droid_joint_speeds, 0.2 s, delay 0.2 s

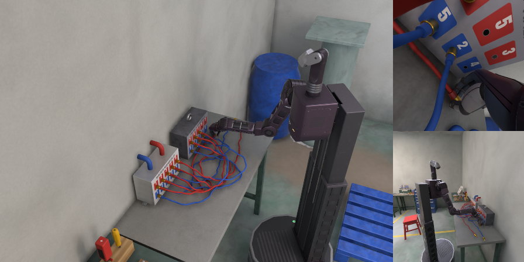R joints 10 13 21 75 -28 -61 30, 423 -457 16, -21 -26 -94, 66 -75 6, 12, tips 13 25 104, 20 50 106, 5 50 105, -8 33 50, -18 33 45. Torso joints 816. Base. Camera 683 1366 1508, -6 -78 -62, -99 10 -3

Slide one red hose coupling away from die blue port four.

[-0.23, 0.29, 0.08, -0.01, 0.52, 0.32, -0.36, 1.00, 0.000, 0.000, 0.000, 0.000, 0.000, 0.000, 0.000, 0.000, 0.000, 0.000, 0.000, 0.000, -0.002, 0.005, -0.006, 0.000, 0.000, 0.000, 0.00]
